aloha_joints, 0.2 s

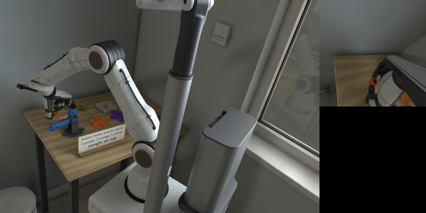R joints -3 35 94 -63 55 85, 714 -81 36, -1 0 -100, 43 -90 -1, 11, tips 24 43 154, 25 87 156, 9 64 89, -14 62 79, -31 59 72. Torso joints 447. Base. Camera -293 641 859, 42 -75 -50, -81 -56 16
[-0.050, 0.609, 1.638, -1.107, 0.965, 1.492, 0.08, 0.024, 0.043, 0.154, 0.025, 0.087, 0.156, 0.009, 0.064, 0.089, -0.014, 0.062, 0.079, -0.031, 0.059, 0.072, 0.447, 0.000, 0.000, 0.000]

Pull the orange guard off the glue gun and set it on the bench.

[-0.041, 0.632, 1.687, -1.156, 0.841, 1.564, 0.00, 0.025, 0.049, 0.152, 0.026, 0.081, 0.154, 0.009, 0.064, 0.089, -0.014, 0.062, 0.079, -0.031, 0.060, 0.072, 0.447, 0.000, 0.000, 0.000]
